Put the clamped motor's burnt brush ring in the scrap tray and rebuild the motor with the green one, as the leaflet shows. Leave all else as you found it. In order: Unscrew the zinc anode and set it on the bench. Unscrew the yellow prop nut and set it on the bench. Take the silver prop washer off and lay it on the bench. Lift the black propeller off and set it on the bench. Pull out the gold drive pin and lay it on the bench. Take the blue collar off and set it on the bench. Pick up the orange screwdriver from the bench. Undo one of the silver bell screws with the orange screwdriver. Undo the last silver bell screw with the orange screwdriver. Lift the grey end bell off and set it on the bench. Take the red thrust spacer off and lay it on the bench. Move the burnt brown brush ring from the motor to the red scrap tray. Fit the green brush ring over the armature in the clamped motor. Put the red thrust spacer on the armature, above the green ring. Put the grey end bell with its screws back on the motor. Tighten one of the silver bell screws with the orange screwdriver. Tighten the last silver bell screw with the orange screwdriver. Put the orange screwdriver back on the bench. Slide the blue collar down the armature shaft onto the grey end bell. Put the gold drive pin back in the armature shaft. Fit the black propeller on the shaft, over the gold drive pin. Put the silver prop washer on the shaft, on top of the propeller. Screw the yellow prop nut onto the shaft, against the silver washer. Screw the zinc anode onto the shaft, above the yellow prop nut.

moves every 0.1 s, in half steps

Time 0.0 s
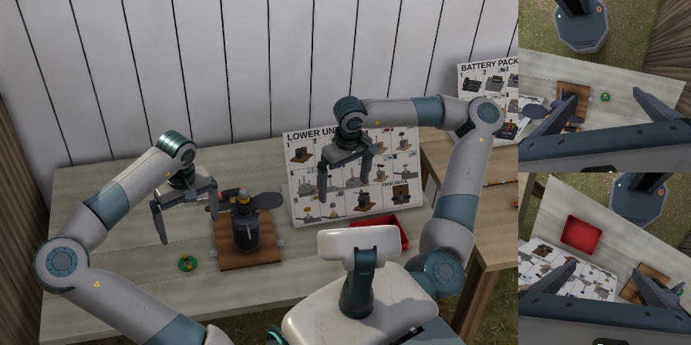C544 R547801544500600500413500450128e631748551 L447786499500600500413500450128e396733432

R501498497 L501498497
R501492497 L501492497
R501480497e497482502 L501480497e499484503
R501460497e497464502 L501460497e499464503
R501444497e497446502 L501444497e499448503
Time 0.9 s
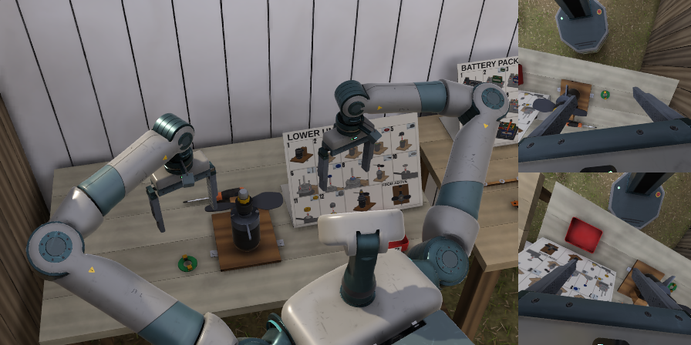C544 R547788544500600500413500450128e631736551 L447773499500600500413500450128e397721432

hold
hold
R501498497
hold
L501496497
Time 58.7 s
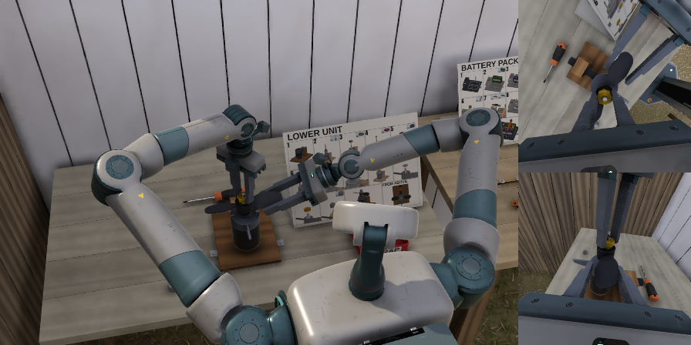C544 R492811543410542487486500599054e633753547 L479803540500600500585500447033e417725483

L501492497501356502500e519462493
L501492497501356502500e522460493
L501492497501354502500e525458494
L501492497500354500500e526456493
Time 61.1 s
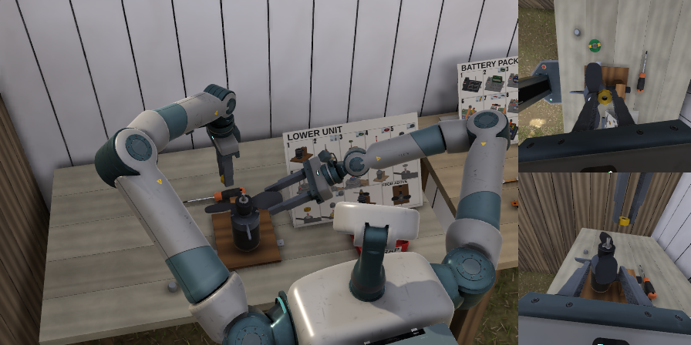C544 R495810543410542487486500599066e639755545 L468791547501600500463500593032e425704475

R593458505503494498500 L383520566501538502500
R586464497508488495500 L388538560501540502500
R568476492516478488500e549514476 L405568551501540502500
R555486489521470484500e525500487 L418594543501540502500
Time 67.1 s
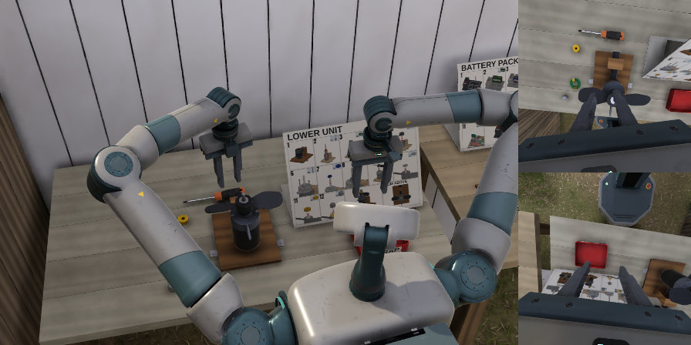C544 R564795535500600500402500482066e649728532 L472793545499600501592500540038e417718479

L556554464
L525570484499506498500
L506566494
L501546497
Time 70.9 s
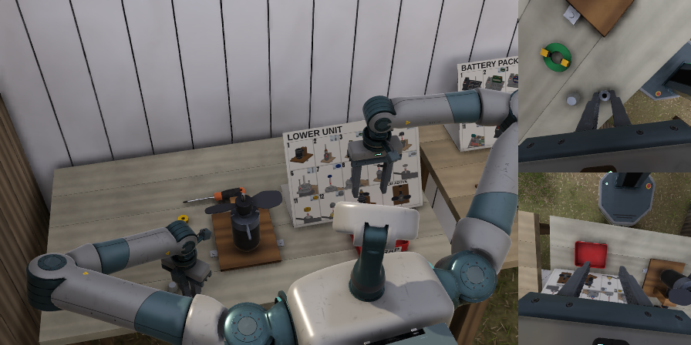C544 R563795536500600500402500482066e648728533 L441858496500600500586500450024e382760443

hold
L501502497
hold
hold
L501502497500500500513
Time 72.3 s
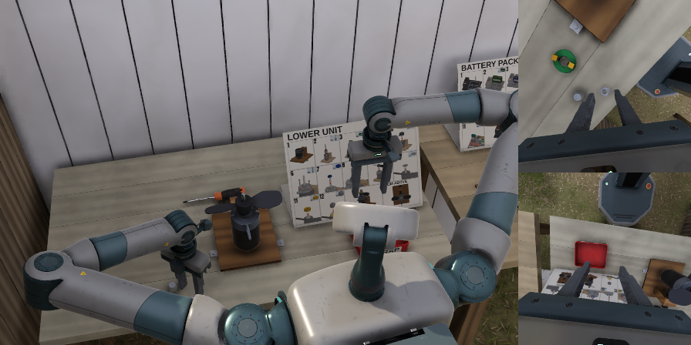C544 R563795535500600500402500482066e648728533 L442849497500600501585500447045e382755441

L530366528498528501505
L531366530498530501500
L529366531500532500504
L529366531500532500500e526432526
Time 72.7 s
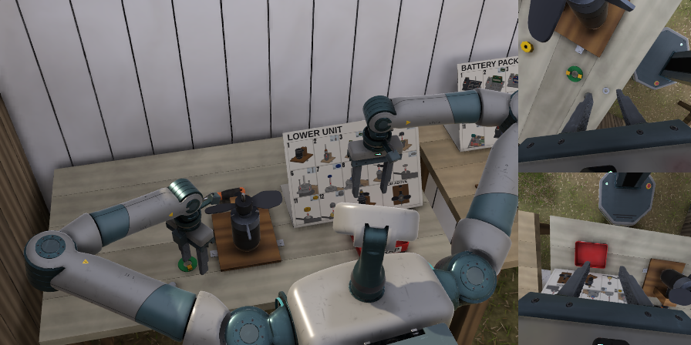C544 R564795536500600500402500482066e648728532 L447824502499600500574501432054e385744445

L530368533499532498506e530430528
L535370537500532500500
L545382547500532500500
L557400563500534500500
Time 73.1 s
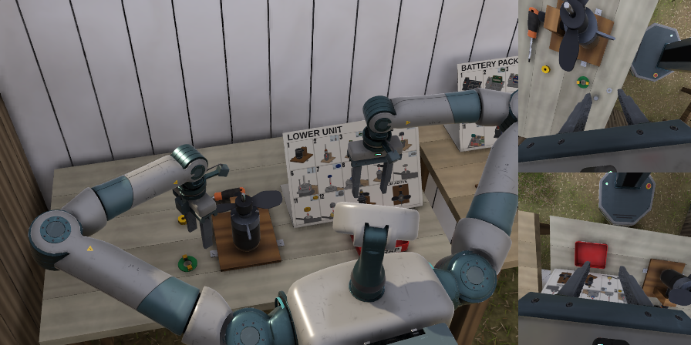C544 R563795535500600500402500482066e648728533 L452802509500600501560501420060e391732450

L572428580498534501500
L584456594498534501500e576462608
L590480599500534500500e582474614
L590492604502532499500e586484611
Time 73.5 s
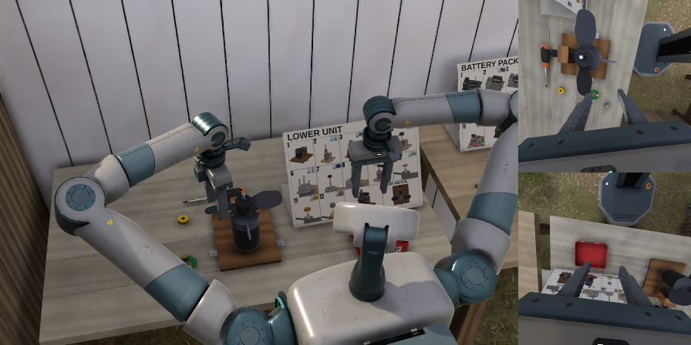C544 R564795536500600500402500482066e648728533 L465793524500600499543500410060e402725466

L585506595502530499500
L576524585502524499500
L556548562503518501500
L530566536
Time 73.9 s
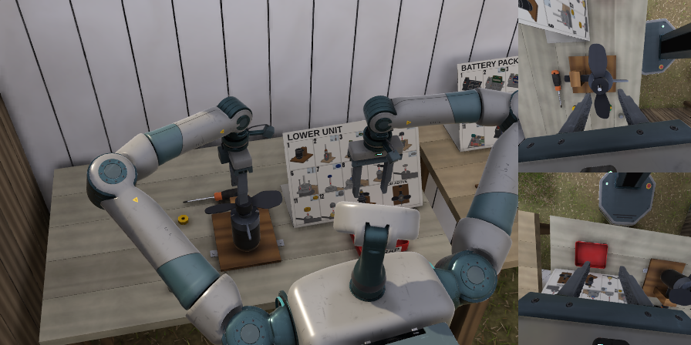C544 R564795536500600500402500482066e648728533 L478796539500600499528499404060e415725482

L510572512
L500564500
L498552497
L498546497e495524508
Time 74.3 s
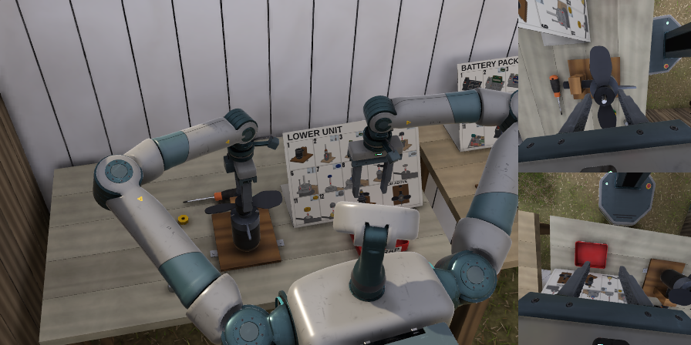C544 R564795535500600500402500482066e649728532 L479807540499600500527500404060e415731486

L499536498e499514506
Le500510504
hold
hold
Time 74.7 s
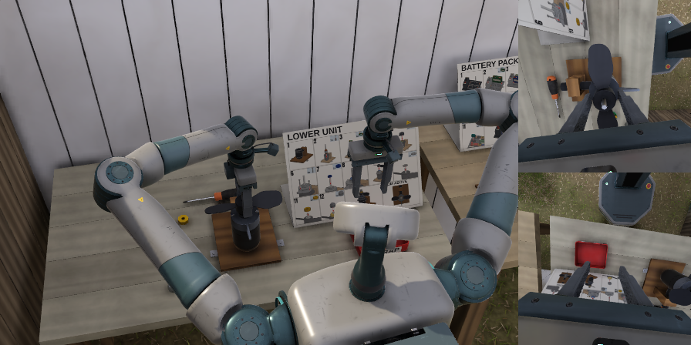C544 R564795536500600500402500482066e649728532 L479812541499600500527500404060e415733486

L501498497500500500460
L501498497500500500460
L501498497500500500460
L501498497500500500490
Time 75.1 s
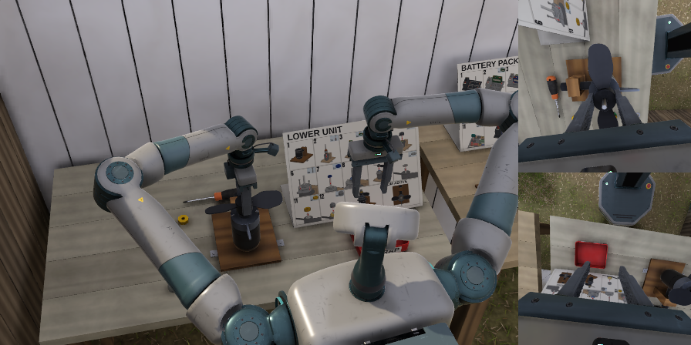C544 R564795536500600500402500482066e649728532 L479812541499600500527500404046e415733486

L501498497500500500490
L501498497500500500490
hold
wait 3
L499476498
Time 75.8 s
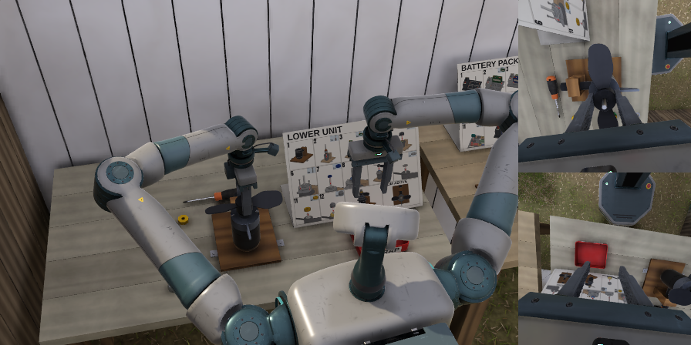C544 R564795536500600500402500482066e649728532 L479812540499600500527500404046e415733486

L499452498
L501426497
L500414496
L494408499e509458485
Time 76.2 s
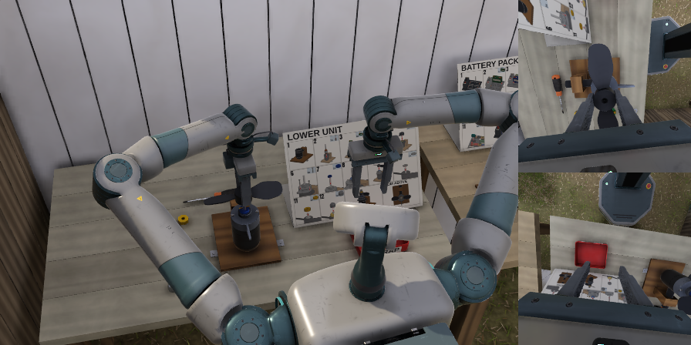C544 R564795536500600500402500482066e649728532 L479800540500600500527500404046e415729485

L482412502500496500500
L449434513500480500500
L412462523500462500500
L383488532500448500500
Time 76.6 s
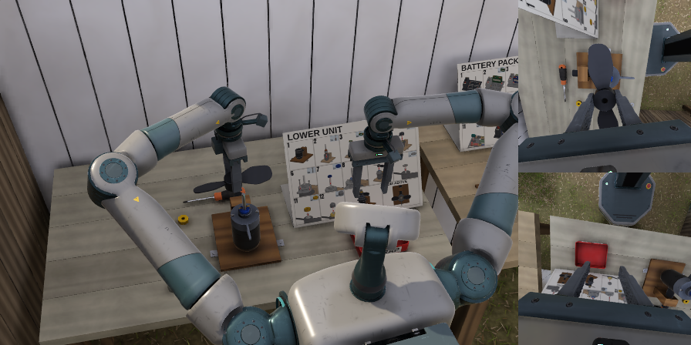C544 R564795535500600500402500482066e649728532 L473790542500600500535500406046e414724480

L369498536500444500500e463514469
L367506537500442500500e467518474
L369512536501442502500e472518478
L375532535501440502500e474528486
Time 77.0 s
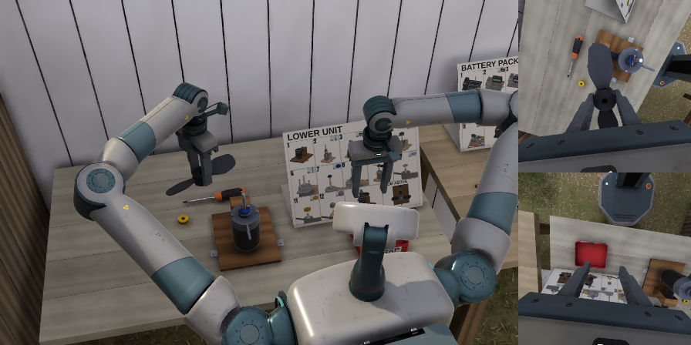C544 R564795536500600500402500482066e649728532 L451791549501600499564499423046e408727475

L383554532501438502500e477534493
L397580528501438502500
L411598524501438502500
L425612520501442502500
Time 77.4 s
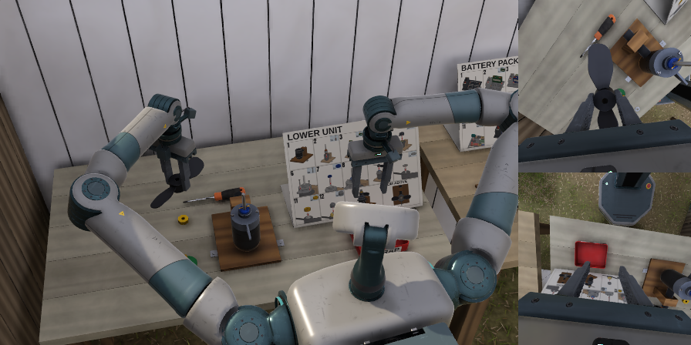C544 R564795536500600500402500482066e649728532 L431805555500600499589499454046e404733474

L431616518501442502500
L435618518501444502500
L435618518501444502500
L435618518503444501500e496562519
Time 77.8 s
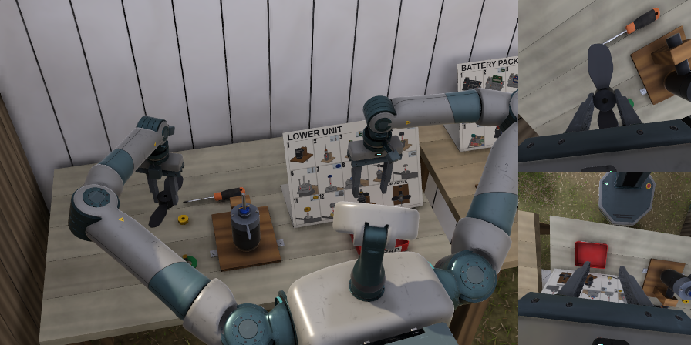C544 R564795536500600500402500482066e649728532 L420825558500600499599500486046e401743476

L435618518503444501500e500562522
L443616515503450501500e502562522
L454612513501458502500e508560523
L471600507501474502500
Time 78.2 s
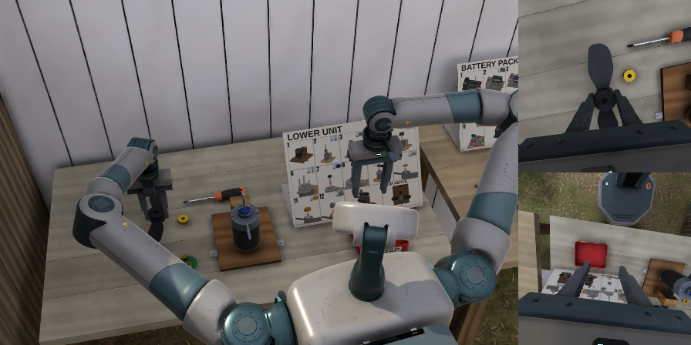C544 R563795535500600500402500482066e649728532 L410845561500600500599500514046e401753478

L486586504
L497566499
L502546499
L503526498
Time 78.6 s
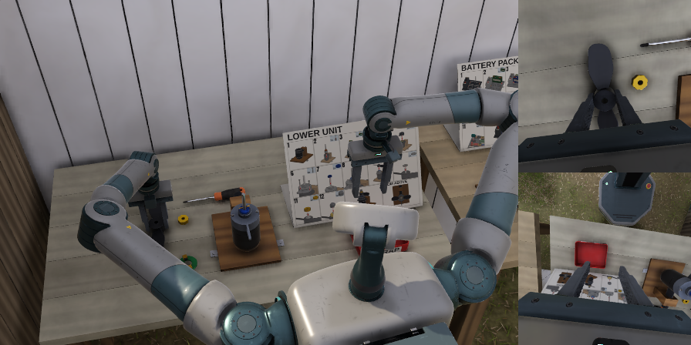C544 R564795536500600500402500482066e649728532 L409857561500600500599500517046e402760481

hold
hold
hold
L501498497500500500516
hold
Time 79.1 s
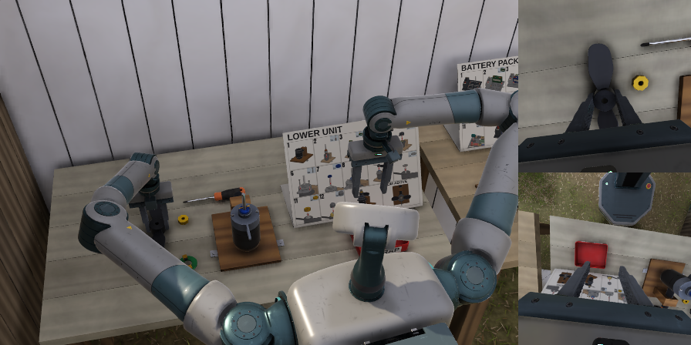C544 R564795535500600500402500482066e649728532 L409857561500600500599500517054e402761481

hold
L501498497
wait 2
L502486499
L502464499
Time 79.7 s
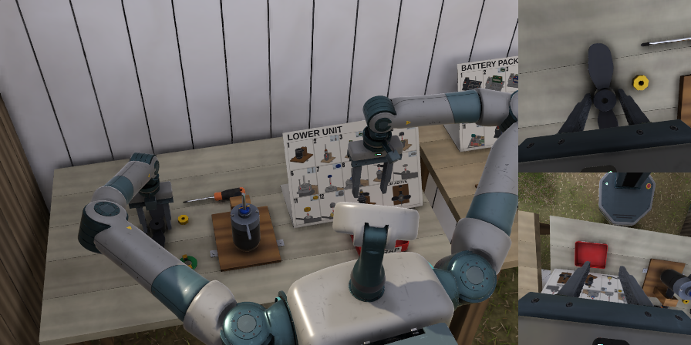C544 R564795535500600500402500482066e649728532 L409857561500600500599500517062e402761481

L505432497500502500500
L510400494500506500500
L520380487500518500490
L535372480500536500500
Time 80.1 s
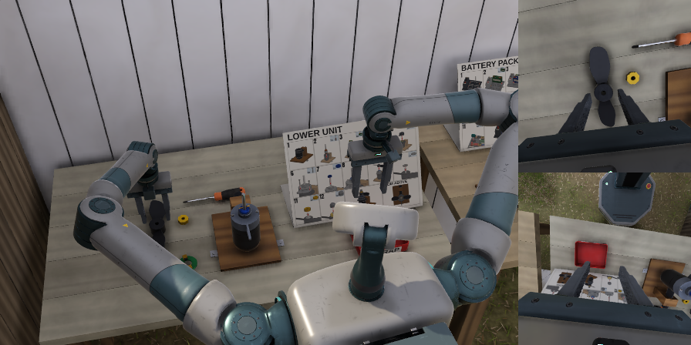C544 R563795536500600500402500482066e649728532 L410844561500600500599500514051e400754478

L546370475500548500492e500430478
L553372471500556500500
L555372472500558500492
L557374471498558501500
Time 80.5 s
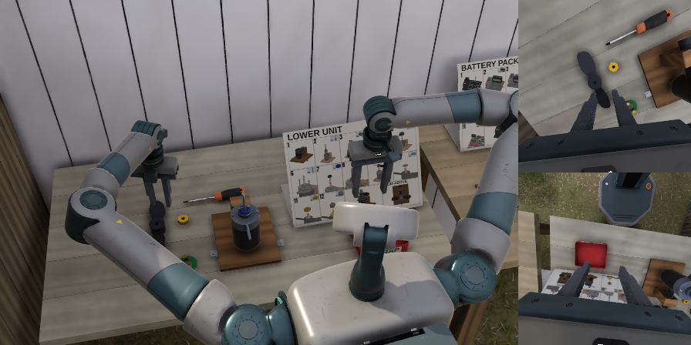C544 R564795535500600500402500482066e649728532 L417825557500600501599501488035e400742473

L557374471497558499492
L556372469497556499500
L562378467497560499490
L571386462500564500500e517448494
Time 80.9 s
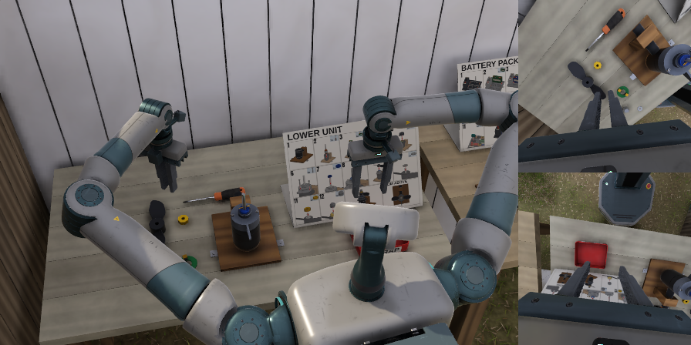C544 R564795536500600500402500482066e649728532 L428802552500600500588501452017e401733470

L585414455500570500500e516458495
L601454447500574500500e512474500
L611500443497574499500e508496509
L613538442497568499500e506510517
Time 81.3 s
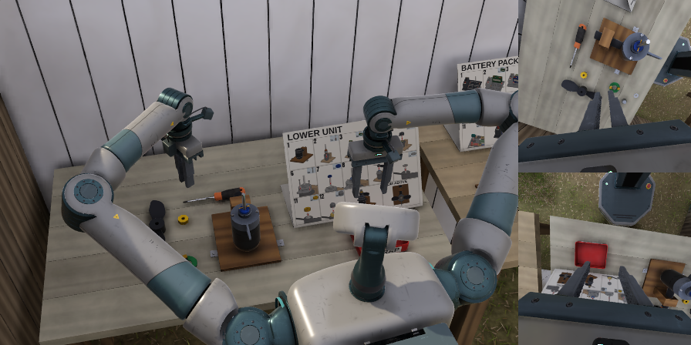C544 R564795535500600500402500482066e649728532 L443791544499600501561501421017e403728469

L610560449497560499500e509518525
L608568457499552498500e515520535
L607562474499538498500
L606552494499522498500
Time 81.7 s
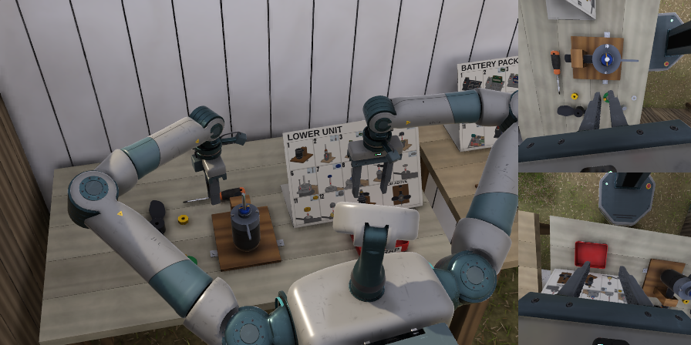C544 R564795536500600500402500482066e648728533 L461802537499600500533501406017e405730474

L590542507
L564538511
L539536508
L518536503
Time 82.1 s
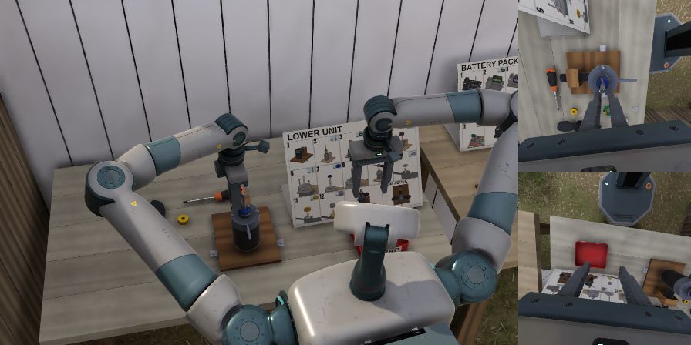C544 R564795536500600500402500482066e648728533 L474809539499600500529500404017e411732482

L507528500
L502518499
L502506499502500499483
hold
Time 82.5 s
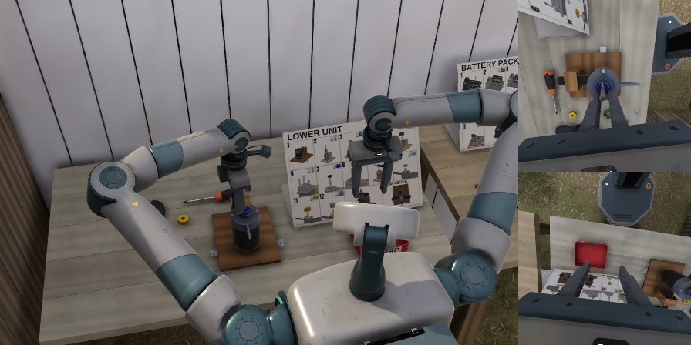C544 R564795536500600500402500482066e649728532 L475813539500600500529500404012e411734484

hold
hold
hold
hold
L486498493
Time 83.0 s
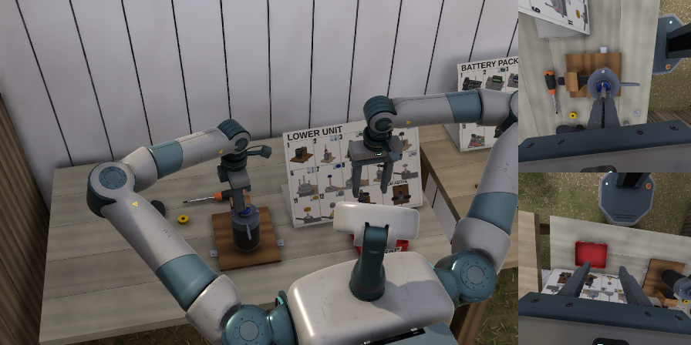C544 R564795536500600500402500482066e649728532 L475813539500600500529500404002e411734483

L471498488
L457496485e477502475
L451492484
L447480496
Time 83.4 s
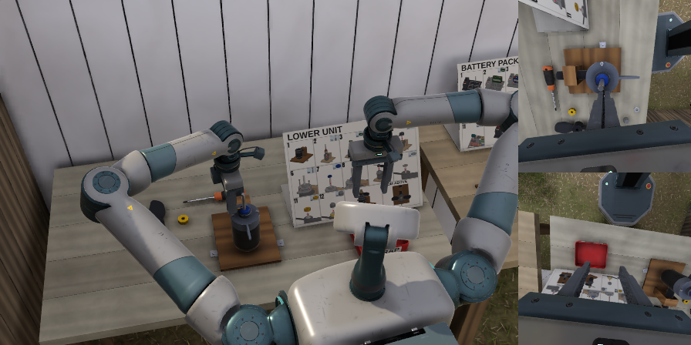C544 R564795536500600500402500482066e649728532 L470813538500600500529500404002e408734480

L443468511
L421468532
L402482544
L399524546
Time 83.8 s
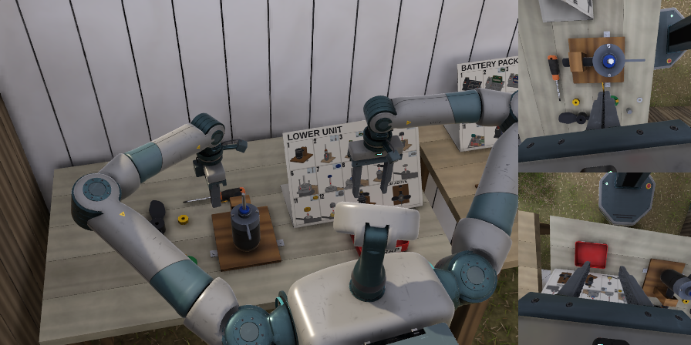C544 R564795536500600500402500482066e649728532 L457808542500600500529500404002e404735475

L409568539e483544499
L428606532
L441622526
L446628523
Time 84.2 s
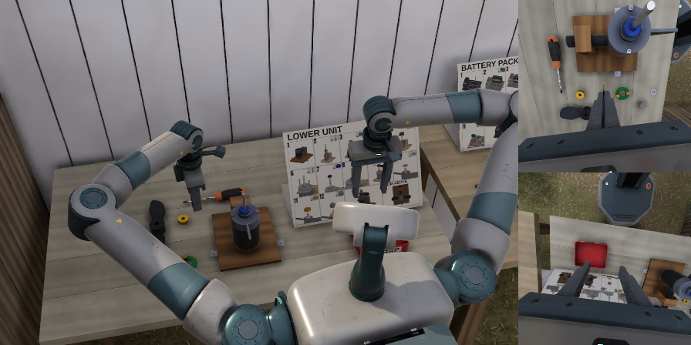C544 R564795536500600500402500482066e649728532 L444822548500600500529499404002e401743475

L449630521501500502500
L455626519
L463620517e502564518
L476608511e505556518
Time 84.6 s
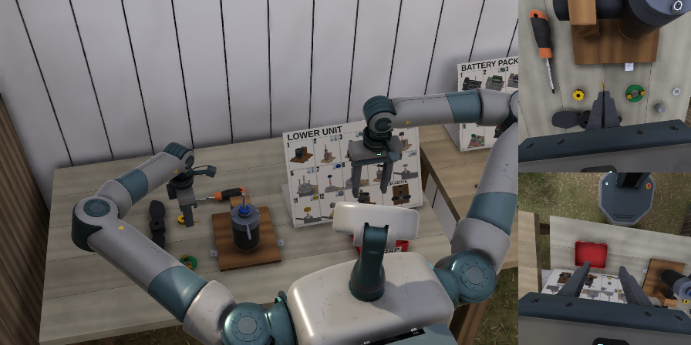C544 R563795536500600500402500482066e649728532 L436844551500600499529499404002e400755477

L489594505e507544515
L497570499e506538513
L499550498
L499524498
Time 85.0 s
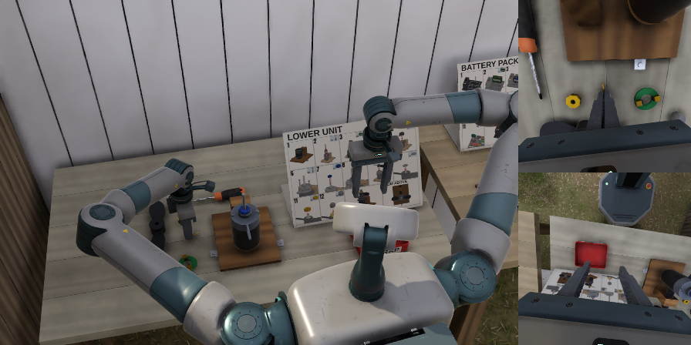C544 R564795536500600500402500482066e649728532 L434858552499600500529500404002e400762479

L501512497
hold
hold
L501502497500500500514
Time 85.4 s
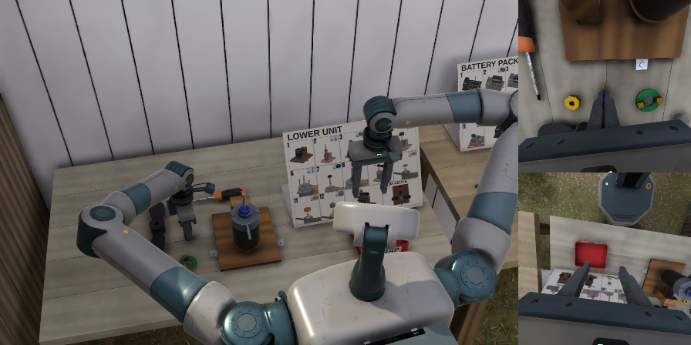C544 R564795535500600500402500482066e649728533 L434859552500600500529500404002e400763479

hold
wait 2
L501498497
L501480497
L502458496500500500503
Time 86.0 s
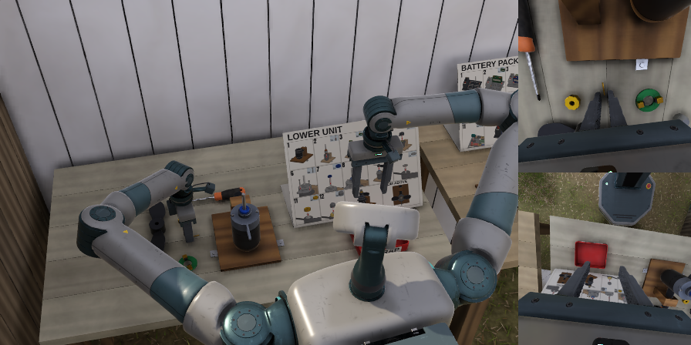C544 R564795536500600500402500482066e649728533 L434859552500600500529500404016e400763479

L511422495
L523398492500502500504
L537382488
L546378487500502500505e512434500
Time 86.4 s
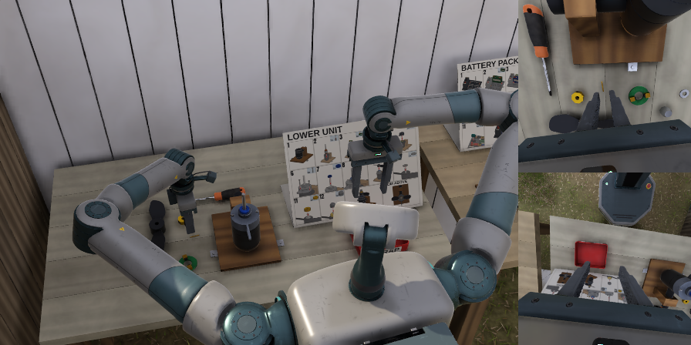C544 R564795535500600500402500482066e649728532 L437844551500600500529500404023e399756477

L552376485500502500500
L554376484500502500504
L553376483
L553376483497502499504
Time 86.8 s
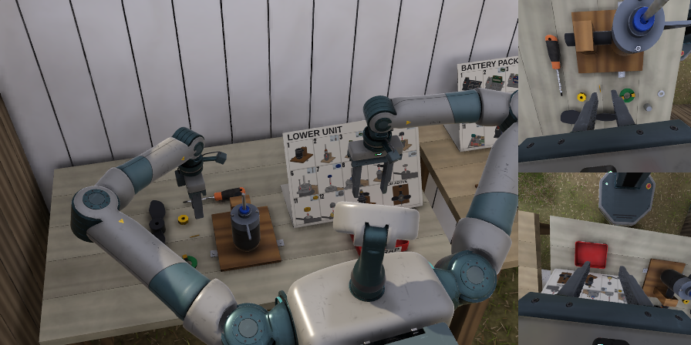C544 R564795536500600500402500482066e649728532 L444826550500600501528501404032e401744476

L553376483e528436506
L556378483500504500504e530434507
L562384482500504500500e532436506
L571394478e538440511
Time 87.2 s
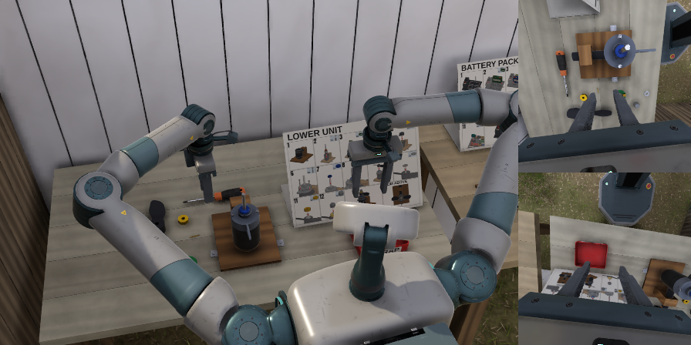C544 R564795536500600500402500482066e648728533 L453806547500600501526501404040e406733476

L592420472
L607450470497502499500
L611488469
L599520472500502500500
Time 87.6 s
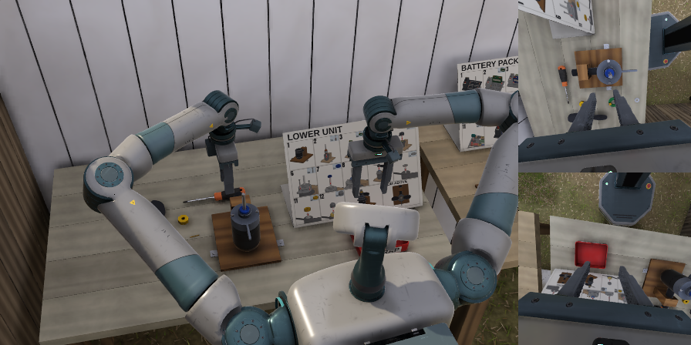C544 R564795535500600500402500482066e648728532 L471793543499600500525500403040e413726480

L565556480
L533582488e507532526
L508592495e497542521
L500588496e495542518
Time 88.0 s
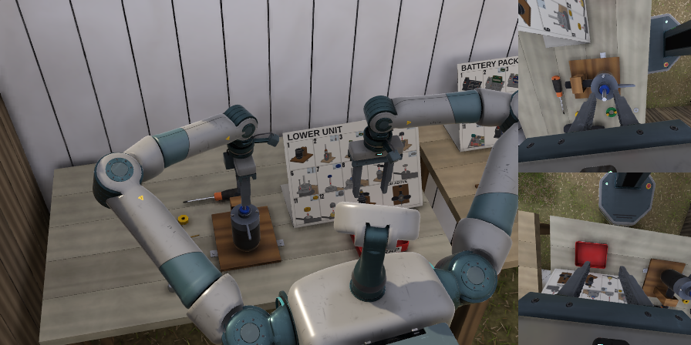C544 R564795536500600500402500482066e649728532 L479803541499600500525501403040e415729485

L499570498
L501552497
L501530497
hold
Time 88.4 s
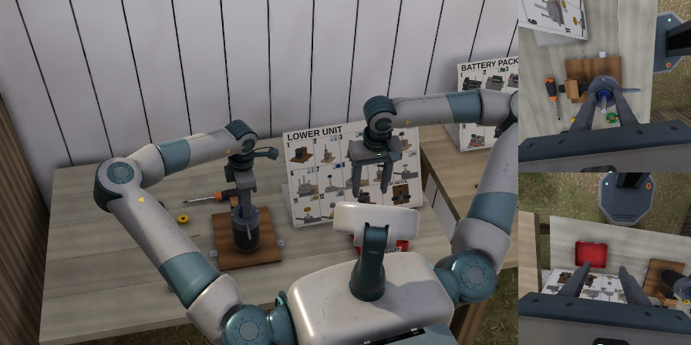C544 R564795536500600500402500482066e649728532 L479815540500600500525500403040e415734487

hold
L499500498500500500461
hold
hold
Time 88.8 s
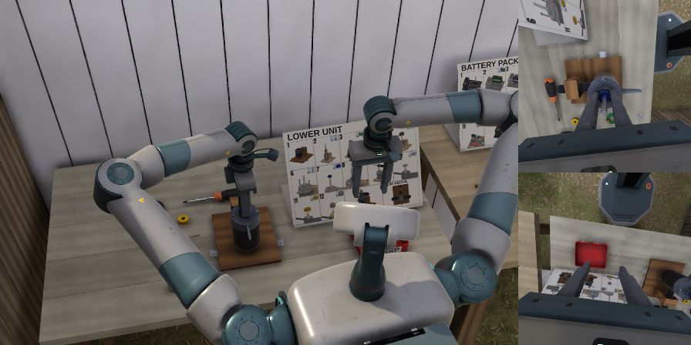C544 R564795536500600500402500482066e649728532 L479816541500600500525500403026e414734487

L501498497
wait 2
L501474497
L501450497
L501424497
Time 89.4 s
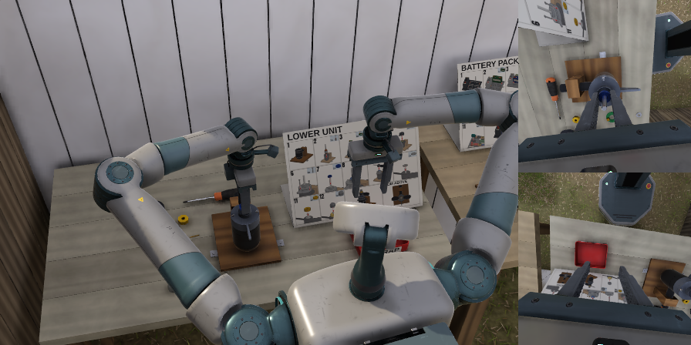C544 R564795536500600500402500482066e649728532 L479811541500600500524500403026e415733486

L500412496
L500406496e510456486
L495406492e507456481
L476426470e487466465
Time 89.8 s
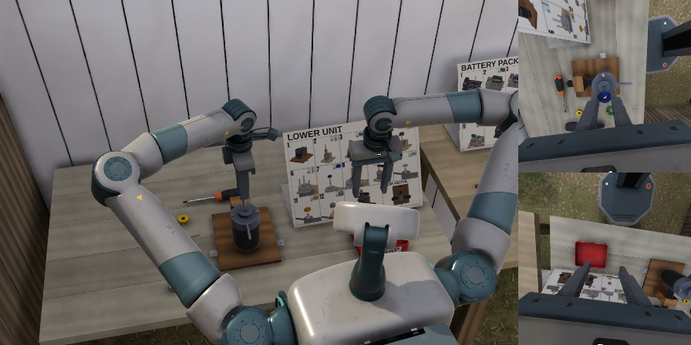C544 R564795536500600500402500482066e649728532 L479796540500600500524500403026e416726483

L453454442498502501500e457484444
L432490416e434504426
L421522406499504498500
L428562413
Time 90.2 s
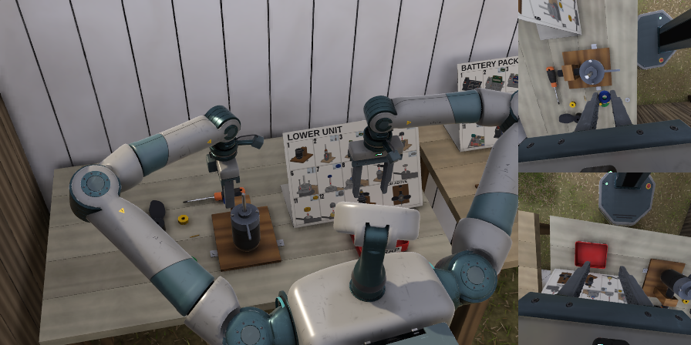C544 R564795535500600500402500482066e649728532 L470794529500600501523501403026e406725472

L440592429
L454616444498502501500e450564466
L463626453498502501500e458566475
L466628455498504501500e463568479
